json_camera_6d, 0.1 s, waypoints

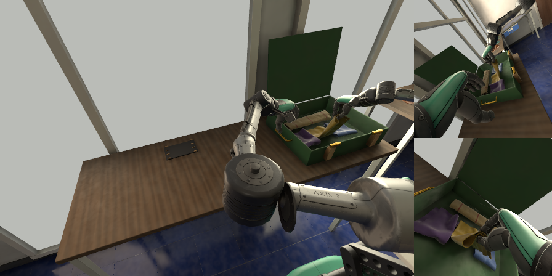R 603 -100 906, 4 68 73, -30 -69 66, 0, tips 15 37 125, 20 51 126, 6 51 126, -12 47 121, -27 49 110. L 304 -55 739, 35 58 73, -73 66 -18, 65, tips 15 -7 124, 21 -87 125, 4 -87 126, -13 -87 122, -28 -89 109. Base. Camera 700, -8 -77 -63
{"right": {"position": [0.603, -0.100, 0.906], "rotation": [-0.954, 0.246, -0.174, -0.298, -0.693, 0.656], "gripper": 0.000, "thumb": [0.015, 0.037, 0.125], "index": [0.020, 0.051, 0.126], "middle": [0.006, 0.051, 0.126], "ring": [-0.012, 0.047, 0.121], "little": [-0.027, 0.049, 0.110]}, "left": {"position": [0.304, -0.055, 0.739], "rotation": [0.589, 0.470, -0.657, -0.728, 0.661, -0.180], "gripper": 0.065, "thumb": [0.015, -0.007, 0.124], "index": [0.021, -0.087, 0.125], "middle": [0.004, -0.087, 0.126], "ring": [-0.013, -0.087, 0.122], "little": [-0.028, -0.089, 0.109]}, "base": [0.000, 0.000, 0.000]}

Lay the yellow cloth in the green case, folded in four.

{"right": {"position": [0.612, -0.069, 0.907], "rotation": [-0.954, 0.245, -0.174, -0.298, -0.692, 0.658], "gripper": 0.000, "thumb": [0.018, 0.067, 0.111], "index": [0.019, 0.033, 0.118], "middle": [0.005, 0.042, 0.121], "ring": [-0.012, 0.048, 0.122], "little": [-0.027, 0.049, 0.110]}, "left": {"position": [0.304, -0.055, 0.740], "rotation": [0.589, 0.470, -0.657, -0.728, 0.661, -0.180], "gripper": 0.065, "thumb": [0.015, -0.006, 0.124], "index": [0.021, -0.087, 0.125], "middle": [0.004, -0.087, 0.126], "ring": [-0.012, -0.087, 0.122], "little": [-0.027, -0.089, 0.109]}, "base": [0.000, 0.000, -0.001]}
